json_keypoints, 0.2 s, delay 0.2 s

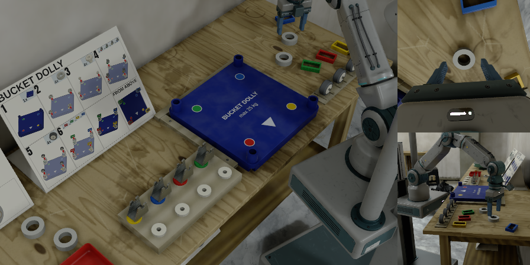R 652 -142 52, -1 0 -100, -23 -97 0, 76. Base. Camera -567 976 1200, 59 -36 -72, -51 -86 1
{"arm": {"points": [653.1, -142.6, 171.7, 663.0, -95.5, 51.8, 640.7, -188.9, 51.7]}, "base": [0.0, 0.0, 0.000]}

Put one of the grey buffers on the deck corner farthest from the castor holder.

{"arm": {"points": [652.7, -142.0, 164.4, 663.1, -95.1, 44.5, 641.0, -188.5, 44.4]}}
